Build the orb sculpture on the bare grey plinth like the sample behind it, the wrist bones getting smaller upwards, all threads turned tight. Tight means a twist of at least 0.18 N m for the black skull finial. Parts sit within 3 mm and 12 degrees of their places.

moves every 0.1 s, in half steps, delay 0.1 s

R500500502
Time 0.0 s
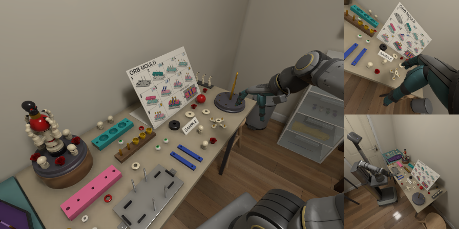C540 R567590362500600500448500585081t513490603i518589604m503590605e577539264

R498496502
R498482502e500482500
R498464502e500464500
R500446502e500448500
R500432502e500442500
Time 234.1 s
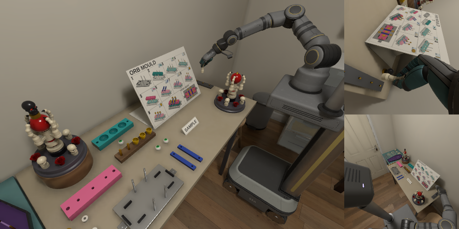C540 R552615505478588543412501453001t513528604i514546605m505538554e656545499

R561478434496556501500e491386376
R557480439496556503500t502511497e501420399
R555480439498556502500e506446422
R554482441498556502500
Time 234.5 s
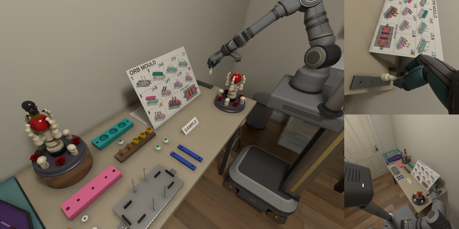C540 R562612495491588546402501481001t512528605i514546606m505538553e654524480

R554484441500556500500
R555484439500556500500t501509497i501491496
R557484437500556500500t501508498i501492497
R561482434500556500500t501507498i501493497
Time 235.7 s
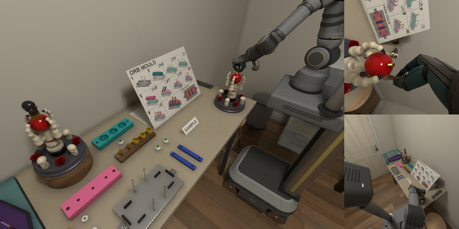C540 R591603464528588538419499559001t513529604i514547606m505538553e660512450

R505496495t501507498i501492497
Rt501504499i501494498
Rm500499502
hold
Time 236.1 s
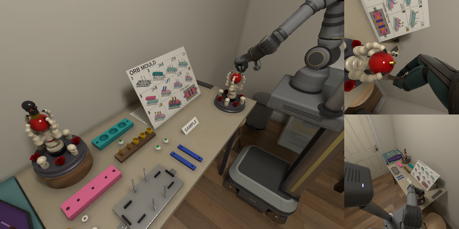C540 R593602463529588537421500561002t513528604i514547606m505538553e661511448

Rm500499502
hold
R499500504
hold
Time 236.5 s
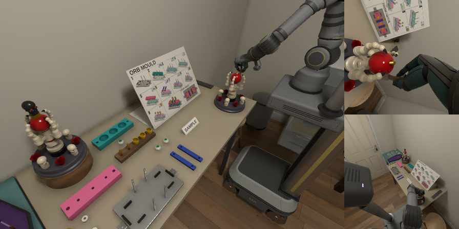C540 R593602463529588537421500561002t513528604i514547606m505537555e661511448

hold
hold
hold
R496506501498504502500
R491512497496506503500e479508536
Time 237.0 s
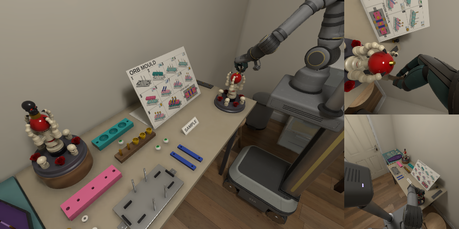C540 R592602463529588537421500561002t513528604i514547606m505537555e661511449

R491520497494506503500e472512543
R494524499
R498526500
R500524502500500500500
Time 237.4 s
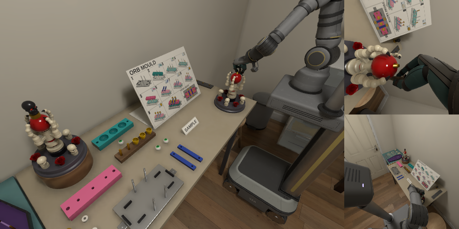C540 R591605462529589534423501564002t513528604i514547606m505537555e657513454

R500518502
hold
hold
hold
